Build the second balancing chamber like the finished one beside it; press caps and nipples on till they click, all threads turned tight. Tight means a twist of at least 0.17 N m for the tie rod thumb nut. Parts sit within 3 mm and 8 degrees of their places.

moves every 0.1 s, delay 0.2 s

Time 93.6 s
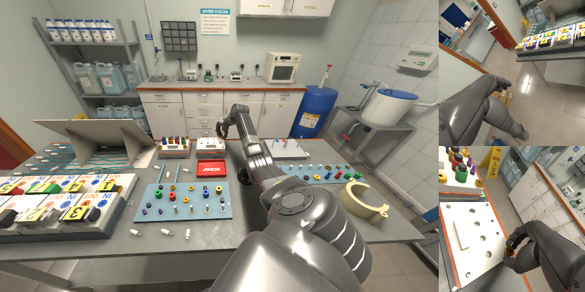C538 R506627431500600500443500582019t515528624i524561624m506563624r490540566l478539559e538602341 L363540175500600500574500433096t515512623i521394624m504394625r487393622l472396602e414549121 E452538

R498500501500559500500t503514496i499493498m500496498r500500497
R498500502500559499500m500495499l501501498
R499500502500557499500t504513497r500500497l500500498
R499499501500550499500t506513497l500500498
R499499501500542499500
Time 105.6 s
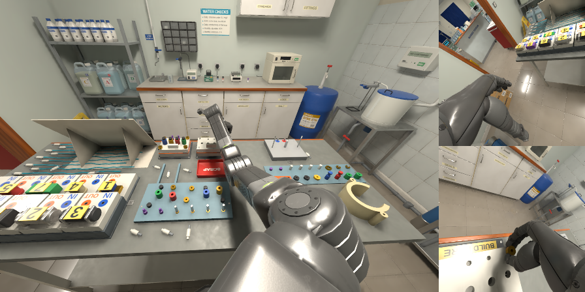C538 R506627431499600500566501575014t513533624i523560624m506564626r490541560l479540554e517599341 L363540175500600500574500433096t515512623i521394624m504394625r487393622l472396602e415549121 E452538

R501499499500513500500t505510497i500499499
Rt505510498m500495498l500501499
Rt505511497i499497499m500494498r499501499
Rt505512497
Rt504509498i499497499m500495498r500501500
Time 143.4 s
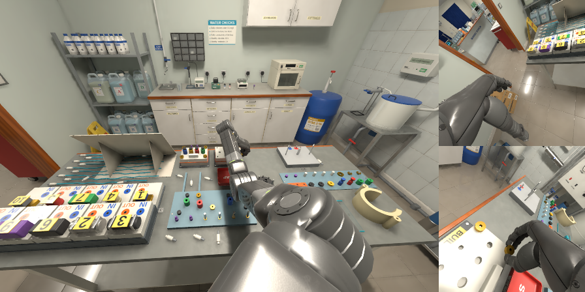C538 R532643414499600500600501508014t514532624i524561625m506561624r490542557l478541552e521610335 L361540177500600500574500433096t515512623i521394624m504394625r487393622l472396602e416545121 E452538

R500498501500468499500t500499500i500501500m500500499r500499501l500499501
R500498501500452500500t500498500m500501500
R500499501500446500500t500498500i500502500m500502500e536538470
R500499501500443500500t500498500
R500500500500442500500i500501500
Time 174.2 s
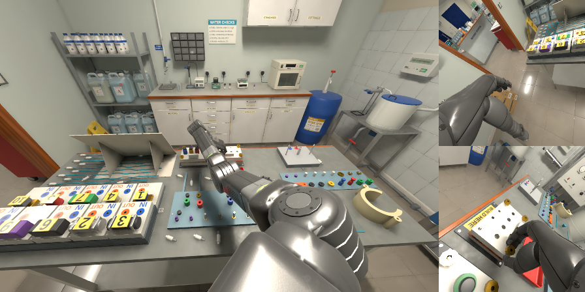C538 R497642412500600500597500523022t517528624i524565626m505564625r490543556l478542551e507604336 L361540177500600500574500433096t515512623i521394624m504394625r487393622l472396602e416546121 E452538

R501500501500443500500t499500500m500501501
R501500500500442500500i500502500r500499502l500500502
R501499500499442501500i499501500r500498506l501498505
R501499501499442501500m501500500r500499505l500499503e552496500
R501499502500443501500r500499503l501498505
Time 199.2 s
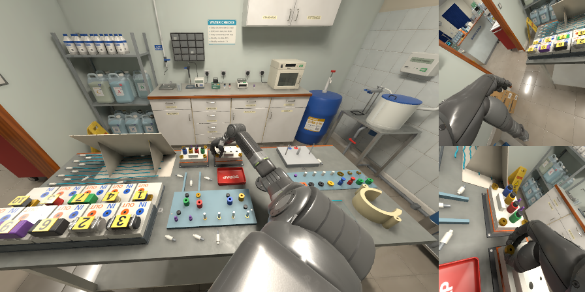C538 R497643412501600499425501566015t514532624i523562625m506561624r490540561l479540556e552611332 L361540177500600500574500433096t515512623i521394624m504394625r487393622l472396602e416545121 E452538

R499499501500559500500t504513496r500501497l500501498
R499499501500559500500
R498499501500558499500
R498499502500559499500t504513496m500496498r500501499l500501498
R499499502500558499500
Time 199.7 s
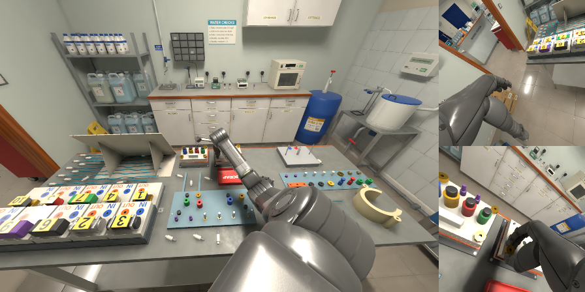C538 R498643412499600499517501599015t515532624i523562625m506561624r490541557l478541553e537619327 L361540177500600500574500433096t515512623i521394624m504394625r487393622l472396602e416545121 E452538

R499499502500559499500
R499499501500553498500t505513496r499502499
R499499501500544499500
R500499502500538500500
R500499502499532500500
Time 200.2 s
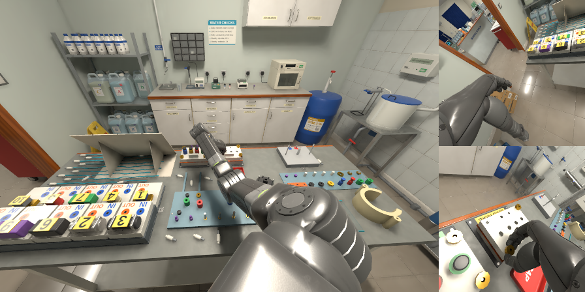C538 R498643412500600500593500537015t514532624i523562625m506561624r490542556l478542551e511609334 L361540177500600500574500433096t515512623i521394624m504394625r487393622l472396602e417545121 E452538

R500498501499519499500
Rt506512497i499493498
R500499501500501500500
hold
Rt504511497
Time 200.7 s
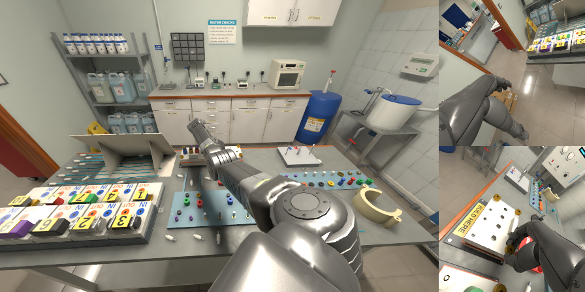C538 R498643412500600500600500493015t516532624i523563625m506561624r489543556l478542551e502592341 L361540177500600500574500433096t515512623i521394624m504394625r487393622l472396602e417545121 E452538

R500499502500492500500t502505499i499496499m500498499
R500499502500479500500t499500500i499500500m500501500
R500499502500469500500t499499500i500501500
R500499502500463500500t500498500i500502500m500502500
R500499502500454500500i500502500m500502500
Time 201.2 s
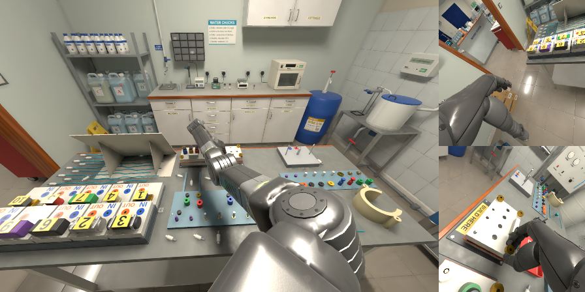C538 R498643412500600500600500506016t517532624i523563625m506562624r489543556l478542551e504598339 L361540177500600500574500433096t515512623i521394624m504394625r487393622l472396602e417545121 E452538

R501500502500446500500i500501500e547536481
R501500501499441500500t500499500
R501500500499441500500i500499500
R501500500500442500500
R501500500500441500500
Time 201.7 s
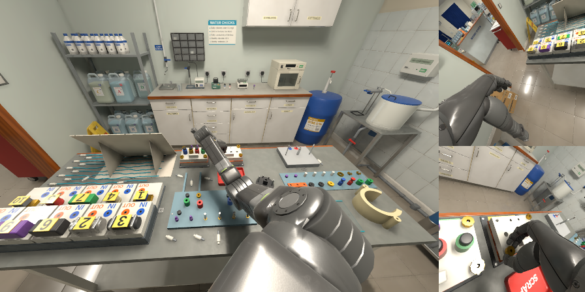C538 R497643413500600500562500579021t517530624i523566625m506564624r489543556l478542551e523617329 L361540177500600500574500433096t515512623i521394624m504394625r487393622l472396602e417545121 E452538

R501500500500442500500
R501500501500442501500t499499500r500499502l500499501
R501500501499443501500i500501500m500501500r501497503l501497503
R501500502499442501500
R500499502499444501500r500498503l501499505
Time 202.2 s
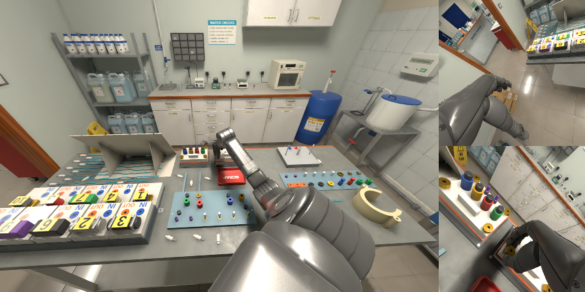C538 R497643412501600500463500593021t516529624i523565625m506564624r490543556l478542551e547618328 L361540177500600500574500433096t515512623i521394624m504394625r487393622l472396602e416545121 E452538

R500499502500446501500t499504500i500497500m500498501r500500508l500500507
R500499501500449501500t499502500i500496500m500497501
R500500501499452501500t499500500m500496501
R500499501499476501500t500504499i500500499m500500499r500500501l501500500
R499499501500512500500t500509498i500499499m500499499r500500498l501500498
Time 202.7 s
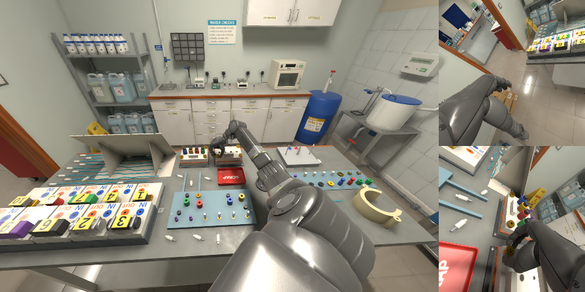C538 R497643412501600500402501519020t516529625i523563625m506564625r490540565l478539559e548603340 L361540177500600500574500433096t515512623i521394624m504394625r487393622l472396602e416545121 E452538

R500500500500538500500t501515496i499496499m500497498r500500497
R500499499501550500500t501515496m500496498r500500497l501500497e527533471
R499499499501554500500t502514496i499494498m500496498r500500497
R498499500501555500500i499492498r500500497l501500497
R498499501500556501500t504513497m500496499r500500497
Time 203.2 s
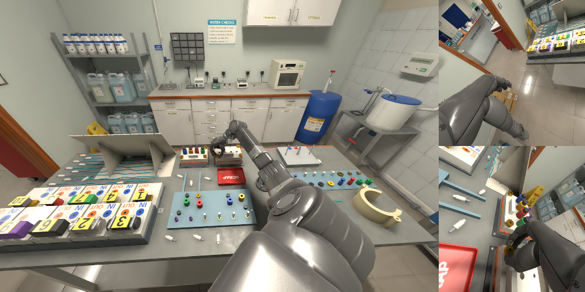C538 R497643412501600500408501540015t514532624i523563625m506561624r490540564l479539558e551606337 L361540177500600500574500433096t515512623i521394624m504394625r487393622l472396602e416545121 E452538

R498499501500558501500t505513496r500500497l500500498e477522485
R498499501501559500500r500500497l500500498
R498499501501558499500
R498499501501559499500t506514496r499501498l500501498
R498499502500559499500
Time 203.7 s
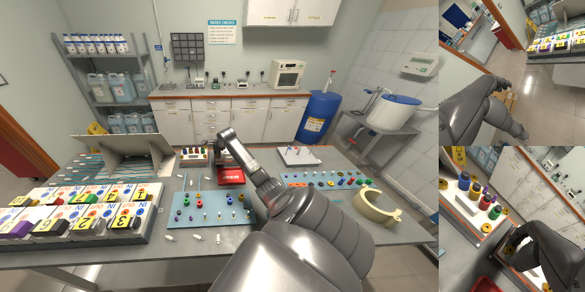C538 R498643412500600499484501599014t513532624i524562625m506561624r491540559l479539554e545618328 L361540177500600500574500433096t515512623i521394624m504394625r487393622l472396602e416545121 E452538

R498499502500559499500
R498499502500558499500t506514496r500501499l500501499
R499499502500558499500
R499499502500550499500
R499499502500541499500t507514496r500501499l500501499
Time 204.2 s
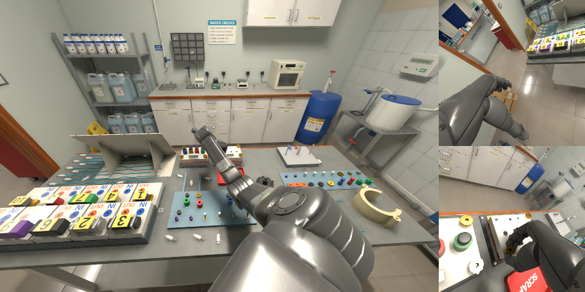C538 R498643412499600500577501563014t513532624i524562625m506560624r490541557l479540552e518614331 L361540177500600500574500433096t515512623i521394624m504394625r487393622l472396602e417545121 E452538

R500499502500536500500
Rt504507498i499496498m500498499
R500499502501494500500t499500500i500499500m500499500r500499501l500499501
R500499502501474499500t499499500i500501500m500501500
R500499502500464500500t499498500i500501500m500501500e527539483
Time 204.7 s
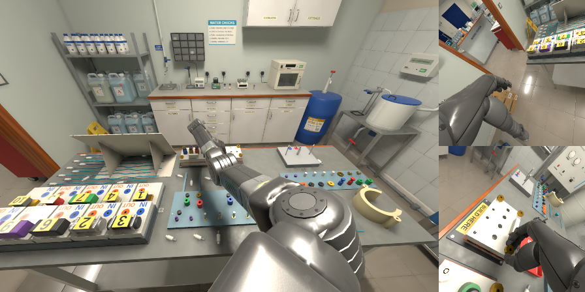C538 R498643412500600499600500500015t515532624i524563625m506561624r490542556l478542551e503595340 L361540177500600500574500433096t515512623i521394624m504394625r487393622l472396602e417545121 E452538

R500499502500456500500t500498500i500502500m500502500
R500500502500449500500t500497500i500502500m500503500
R500500501500445500500m501503500
R501500501500446500500
R501500500500447500500t501499500r500500501l501500501
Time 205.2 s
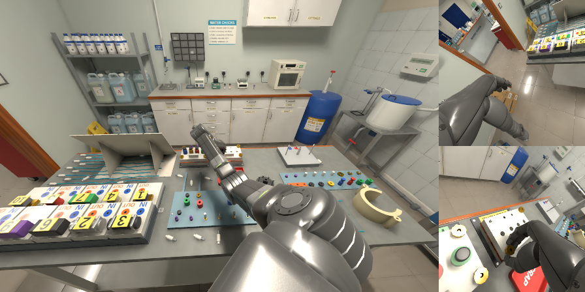C538 R497643413500600500579500561021t513529624i524565625m506564625r490541557l478541552e518614332 L361540177500600500574500433096t515512623i521394624m504394625r487393622l472396602e417545121 E452538

R501499500500446500500m500501500r500500503e551503496
R501499500500446501500r500499504l500500502
R501500501500447501500t501500500r500499504
R500500501499447501500r500500504l501497503
R500500502499447501500t501504500i500495500m500496500r500500505l501498506
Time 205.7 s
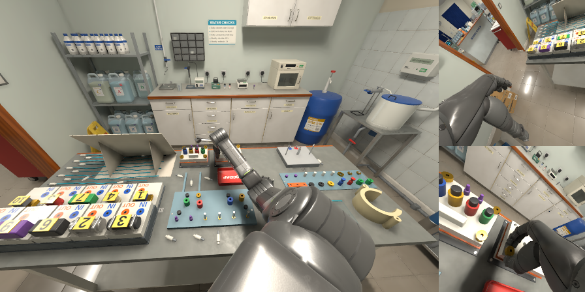C538 R497643412501600500493500600023t514528624i524566625m507566625r490541560l478541553e543619327 L361540177500600500574500433096t515512623i521394624m504394625r487393622l472396602e416545121 E452538

R501500502500446501500t501505500
R501499502500462501500m500496500
R500499502500503501500t500503499i500500499m500501500
R500500501499537500500t499509497i499498499m499499499r500501498l500501498e497516487
R500500501500551500500t500514495i499496498m499497498r500500497l501500497
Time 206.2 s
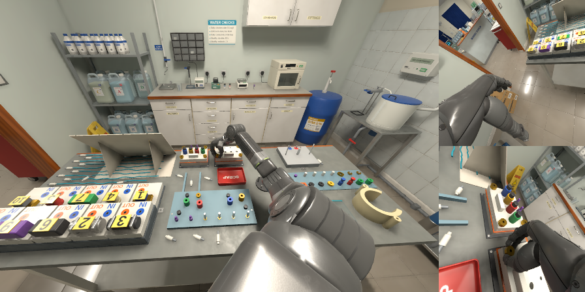C538 R497643412501600500418500558018t517529625i524562626m507562625r490540566l479539559e554609334 L361540177500600500574500433096t515512623i521394624m504394625r487393622l472396602e416545121 E452538

R499499501500554500500l501500497
R499499502500555500500i499494498m500494498r500500497l501501497
R499499502501555500500t502511497r500500497l501500497
R499499502501555500500l500500498
R500499502500555500500r500500497l500500498
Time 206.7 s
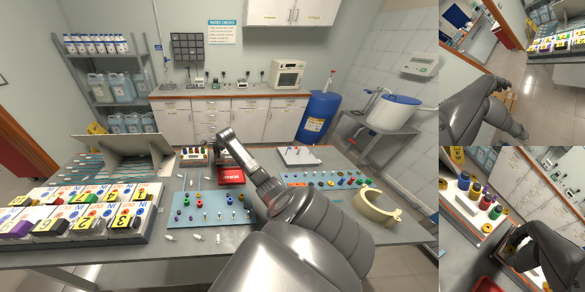C538 R497643412500600499485501599015t515532623i524561625m506563624r491540563l479539556e546617328 L361540177500600500574500433096t515512623i521394624m504394625r487393622l472396602e416545121 E452538

R500499502500555499500
R500499501500555499500
R500499501500555499500t503513497r499501498l500501498
R500498501499551499500
R500498500499544499500
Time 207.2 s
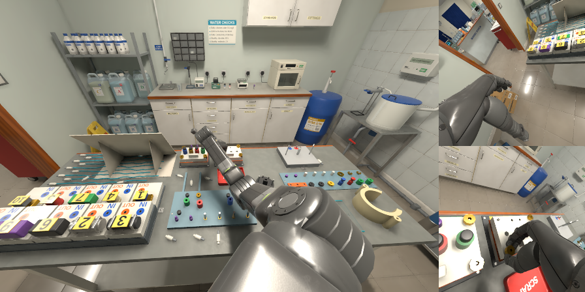C538 R498643412499600500574500568015t514531624i523560624m506562624r491540559l479540553e521615331 L361540177500600500574500433096t515512623i521394624m504394625r487393622l472396602e416545121 E452538

R500499501500538500500r500501499l500501499
R501499501500532500500
R500499500500519500500t504510497m500495498r500501499
Rt504511496m500494497r500501499l500501500
Rt504507498i499496499m500496498
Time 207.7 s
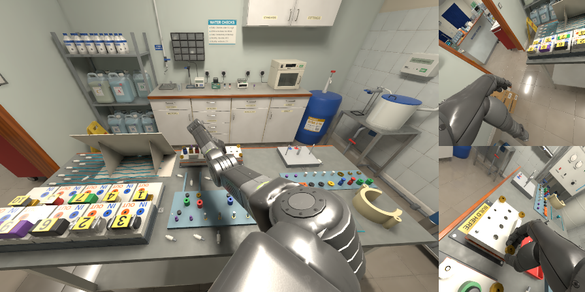C538 R498643412500600500600500499014t514533624i524561625m506563625r490541557l478541551e503595340 L361540177500600500574500433096t515512623i521394624m504394625r487393622l472396602e417545121 E452538

Rr500501499
Rt503507498
Rt501505499i499497499m500497499
Rt500501500i500499500m500499500
Rt500499500i500501500m500501500
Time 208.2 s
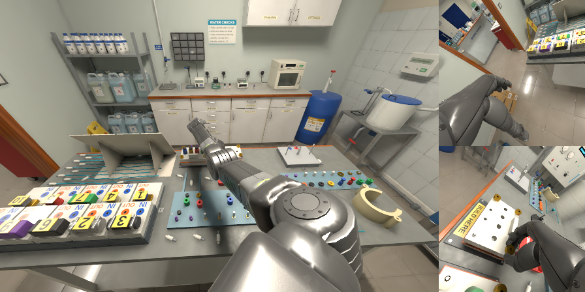C538 R497643412500600500600500493015t516532624i524562625m506563624r490543556l478542551e502591342 L361540177500600500574500433096t515512623i521394624m504394625r487393622l472396602e416545121 E452538

Rt500499500i500501500m500501500
Rt500498500i500502500m500502500
R501499500t500497500i500502500m500502500
Ri500503500m500502500
Ri500502500
Rt500498500r500498504l500499501
Rt500498500i500501500r500499504l501498505
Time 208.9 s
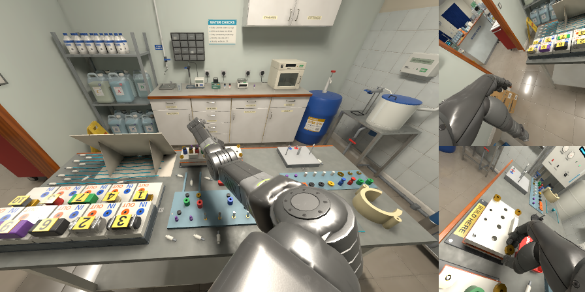C538 R497643412500600500600500493023t515528624i524566625m506567625r490543556l478542551e502592341 L361540177500600500574500433096t515512623i521394624m504394625r487393622l472396602e417545121 E452538

Rm500501500r500498507l500499503
R501499501l501498505
R501496501t500496500i500503500m500503500r500500504l500499504
R501489500r500500502
R501486500500496500500r500500502l500500502
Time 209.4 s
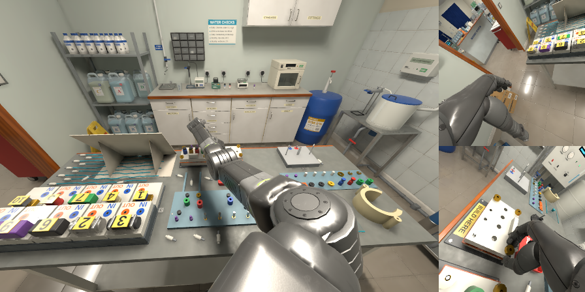C538 R497643412500600500600500493026t515527624i524567625m506568625r490540563l479540556e502591341 L361540177500600500574500433096t515512623i521394624m504394625r487393622l472396602e417545121 E452538

R501490501500482500500r500500502
R500497500500469500500l501500501
R501500499500460500500r500500501
R501500500500452500500e540541482
R501500500500445500500
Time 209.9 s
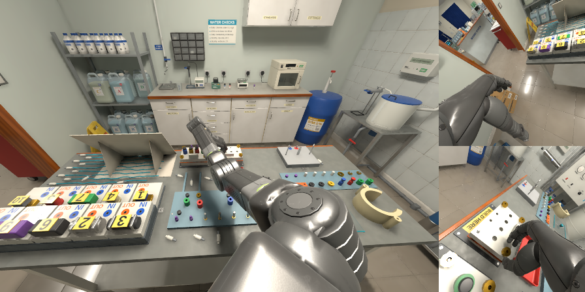C538 R497638412500600500597500523032t515523624i524570625m506570625r490541566l479539559e506601338 L361540177500600500574500433096t515512623i521394624m504394625r487393622l472396602e417545121 E452538

R501500500500442500500
R501499501500442500500
R501499501500443501500
R500499501500442501500e552500497
R500499501500443501500
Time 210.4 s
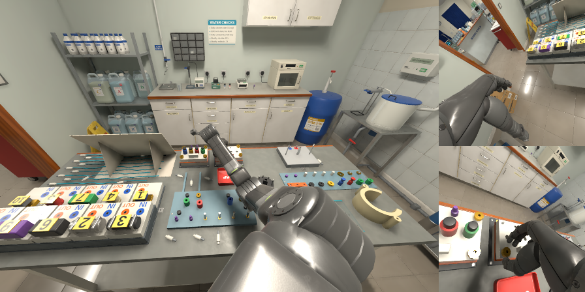C538 R497639412501600500533500594032t515523624i524570625m506570625r490540566l479539559e529618329 L361540177500600500574500433096t515512623i521394624m504394625r487393622l472396602e416545121 E452538

R500495500500449501500
R499485496500469501500
R495479488500485501500
R488483472499488501500
R484492459499484501500
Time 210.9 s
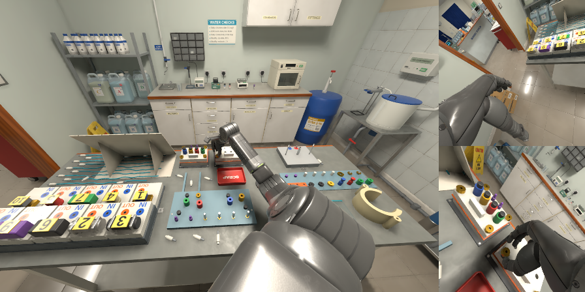C538 R496635410501600501455500589032t515523624i524570625m506570625r490540566l479539559e550615330 L361540177500600500574500433096t515512623i521394624m504394625r487393622l472396602e416545121 E452538

R482498452499481500500
R482500452499481500500
R482500452499480500500
R482501451499480500500
R481501451499480500500
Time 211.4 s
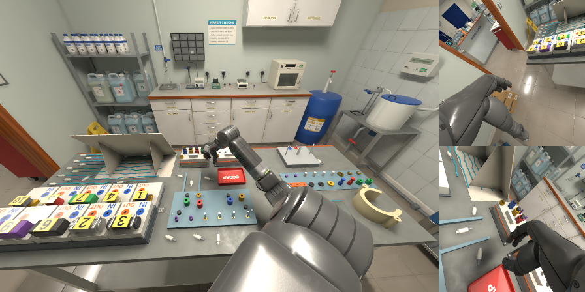C538 R488632388501600501430500572032t515523624i524570625m506570625r490540566l479539559e556617325 L361540177500600500574500433096t515512623i521394624m504394625r487393622l472396602e416545121 E452538

R481501452499481501500
R482502453499481501500
R483507456499481500500
R487517465499485500500
R490526475499489500500
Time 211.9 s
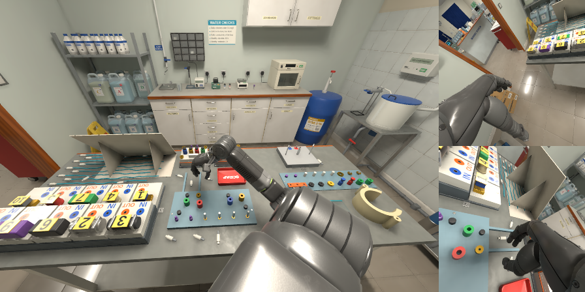C538 R479633363500600501410500543032t515523624i524570625m506570625r490540566l479539559e560620319 L361540177500600500574500433096t515512623i521394624m504394625r487393622l472396602e416545121 E452538

R494529486e501510483
R497523495
R499513499
hold
R501501502
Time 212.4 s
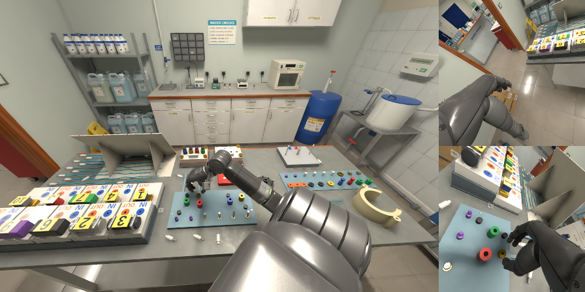C538 R475645352500600500405500530032t515523624i524570625m506570625r490540566l479539559e560624313 L361540177500600500574500433096t515512623i521394624m504394625r487393622l472396602e416545121 E452538

hold
hold
hold
R500509502
R500518502t500502500i500498500m500498500
R500521502t500508500i500492500m500492500
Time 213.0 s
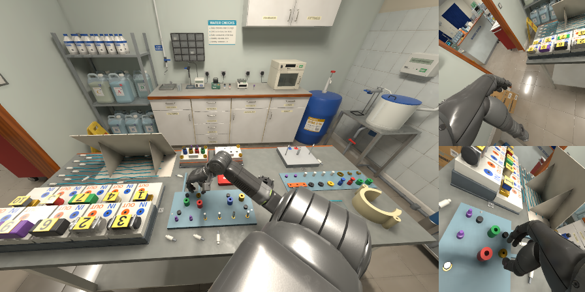C538 R475645353500600500405500530032t515523624i524570625m506570625r490540566l479539559e561625312 L361540177500600500574500433096t515512623i521394624m504394625r487393622l472396602e416545121 E452538

R500518502t500511500i500488500m500488500
R500512501t500510500i500492500m500493500
Rt500503499i500498499m500499499r500500499
Rt501507498i499499499m500499499r500500497l500500498
Rm500498499
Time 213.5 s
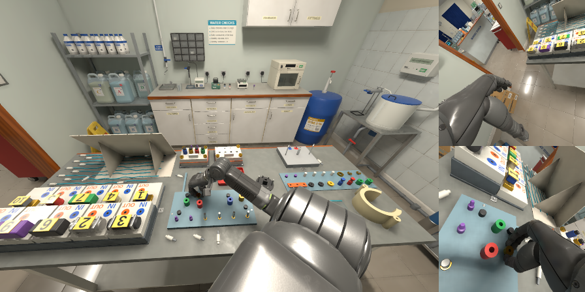C538 R475654353500600500405500530016t515530625i524561626m506561626r490540566l479539559e561626309 L361540177500600500574500433096t515512623i521394624m504394625r487393622l472396602e416545121 E452538

Rt501507498i499496499m500496499r500500497l501500497
Ri499495499r500500497
Rl501500498
R499493501r500500497l500500498
R500479501l500500498
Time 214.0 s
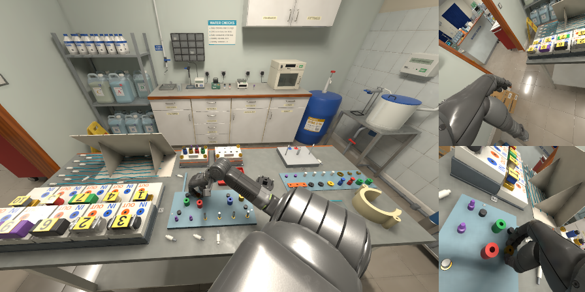C538 R475654353500600500405500530015t515532624i524562625m506561625r490540562l479539556e562626309 L361540177500600500574500433096t515512623i521394624m504394625r487393622l472396602e416545121 E452538

R501465506
R503456513r500501497l500501498
R506458526500504500500e492488524
R509469538500510500500
R511482548500514500500r499501499l500501499
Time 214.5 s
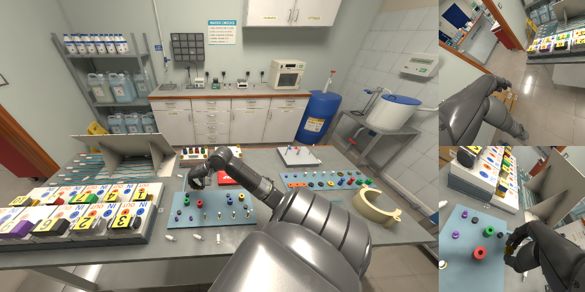C538 R476639356500600500405500531015t515531624i524562625m506561625r491541558l479540553e561623315 L361540177500600500574500433096t515512623i521394624m504394625r487393622l472396602e416545121 E452538

R513492552500514500500
R514498554500513500500
R514500554500513500500t500507499r500501499l500501499
R513500554500513500500
R513500554501513500500
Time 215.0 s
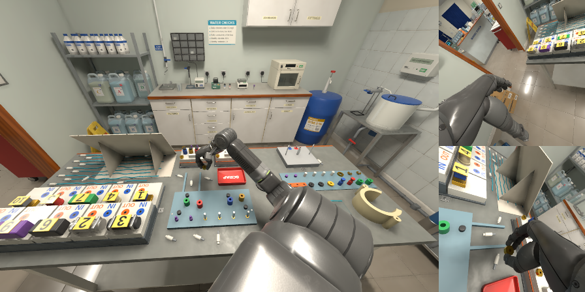C538 R482632381500600500415500552015t515531624i524562625m506561625r490542557l478541552e557617324 L361540177500600500574500433096t515512623i521394624m504394625r487393622l472396602e416545121 E452538

R513500553501513500500
R514500553501513500500
R514499553501513500500
R513500553501513500500
R513501552501513499500
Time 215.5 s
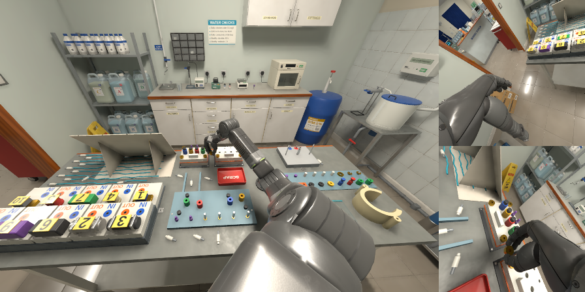C538 R490632408500600499429500570015t515531624i524562625m506561625r490542556l478542551e551611333 L361540177500600500574500433096t515512623i521394624m504394625r487393622l472396602e416545121 E452538

R512503550501513499500
R510508540501511500500
R505516524
R502516510
R500509503
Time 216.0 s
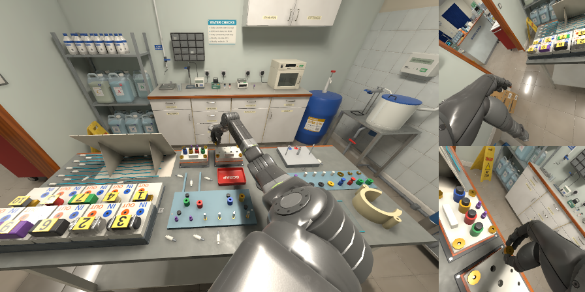C538 R496635432500600499446501584015t515531624i524562625m506561625r490542556l478542551e540601343 L361540177500600500574500433096t515512623i521394624m504394625r487393622l472396602e417545120 E452538

hold
hold
hold
hold
R500500500
hold
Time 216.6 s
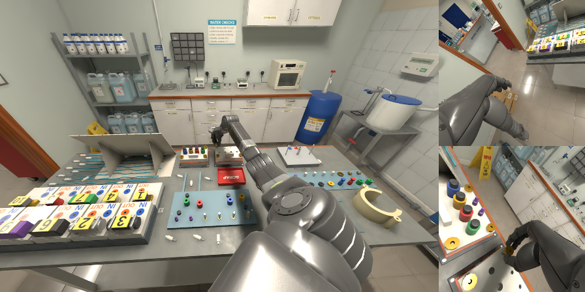C538 R496638434500600500446500584015t515531624i524562625m506561625r490542556l478542551e538600343 L361540177500600500574500433096t515512623i521394624m504394625r487393622l472396602e416545121 E452538

R500500499
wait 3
R501503500t500512496i499494498m500496498
R502507500t500513496m500495498r500501500
R501507500t501514496i499492498m500493498
R500504500
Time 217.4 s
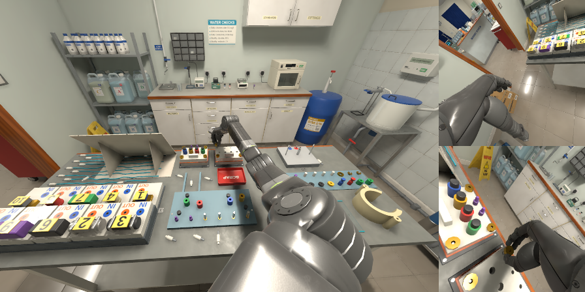C538 R496639433500600500446500584015t515532624i524562625m506561625r490542556l478542551e539601343 L361540177500600500574500433096t515512623i521394624m504394625r487393622l472396602e416545121 E452538

R500502500
R500503500t501514496
hold
hold
R500500501
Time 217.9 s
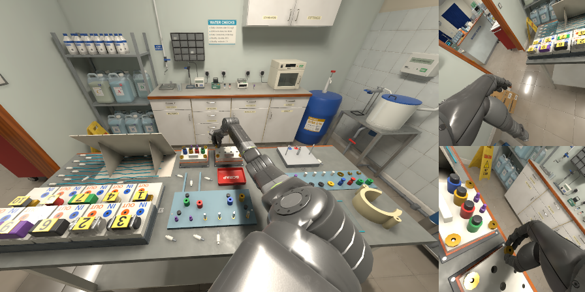C538 R497641433500600500446500584014t514532624i524561626m506561626r490543556l478542551e539601342 L361540177500600500574500433096t515512623i521394624m504394625r487393622l472396602e416545121 E452538

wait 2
R500501501500507500500t501507498i499497499m500497499
R500502501500516500500t500501500i500501500m500500501
R500502501500529500500t500501500m500501500
R500502500499540499500t500501500
R499502500499545499500i500499500
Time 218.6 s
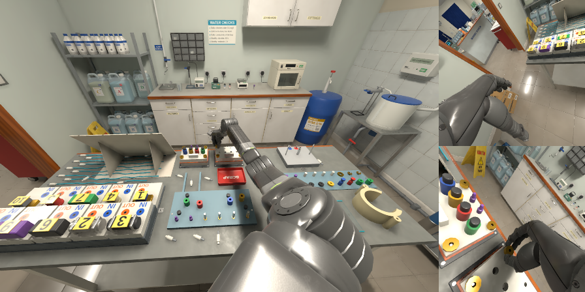C538 R497642434500600500455500589015t514531624i524561626m506561626r490543556l478542551e538603342 L361540177500600500574500433096t515512623i521394624m504394625r487393622l472396602e416545121 E452538

R499501501500546500500m500499500
R499500501501547500500
R499500500500546499500t502503500i500499500m500498500
R499499500500542499500t503503499m500498499
R500499501500538499500t502503499
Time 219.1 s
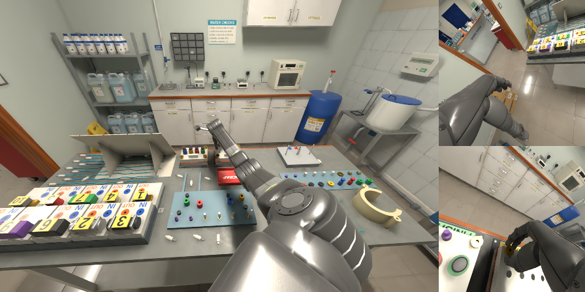C538 R497643434499600500530500595018t513529625i524562626m506562626r490543556l478542551e526604341 L361540177500600500574500433096t515512623i521394624m504394625r487393622l472396602e416545121 E452538

R500499500500525499500t502499499i499503499m500502499
R500499500500499500500t502497499i499505499m500505499
R501499500500477500500t502497499i499506499
R502499500500467500500t500498500i500503500m500503499
R501499500500457500500m500501500r500498503l501498502
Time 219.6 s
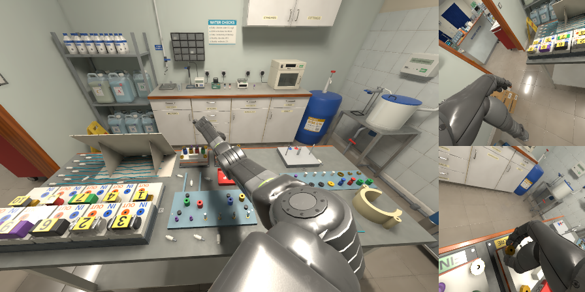C538 R497643434500600500570500571020t515529624i524564625m506564625r490543556l478542551e513594344 L361540177500600500574500433096t515512623i521394624m504394625r487393622l472396602e417545121 E452538

R501500500500449500500r500497504l500499502
R501500500500445500500r500498507l501498506
R501499500500444501500i500499500r500499508l500498507
R501499501500446501500t500504500i500496500m500496500
R500499501500448501500e515476515
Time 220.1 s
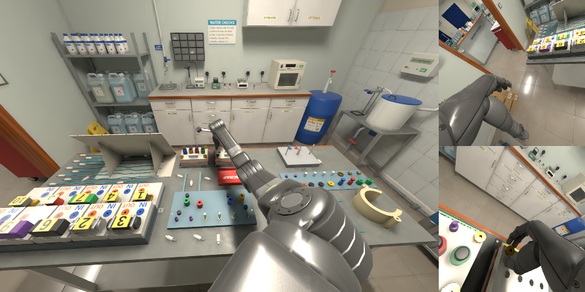C538 R496643434501600500498500600025t515527624i524567625m506567625r490540560l478540554e532606340 L361540177500600500574500433096t515512623i521394624m504394625r487393622l472396602e416545121 E452538

R499499501500471501500i500496500m500496500
R500499501500510501500t500501500i500501500m500501500e497507496
R499501500499539501500t500505499i500499500m500499500r500500499l501501499
R500500500500552501500t501511497i499497499m500497499r500500497l501501497e481519489
R500499501500556500500t502513496i499494498m500495498
